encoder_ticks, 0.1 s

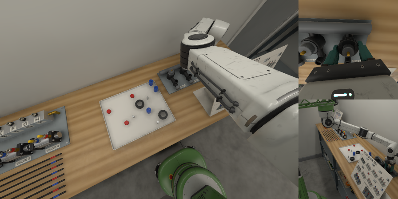R joints 10 65 87 50 -69 -76 110, 784 -386 66, 0 0 -100, 15 -99 0, 59. Torso joints 593. Base. Head -28 68. Camera 492 168 629, 33 -18 -93, -47 -88 0
2159,2791,3038,2612,1264,1180,3302,59,593,0,0,2048,1729,2822

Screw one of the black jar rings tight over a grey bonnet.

2160,2803,3068,2608,1236,1195,3472,53,594,0,0,2048,1729,2821
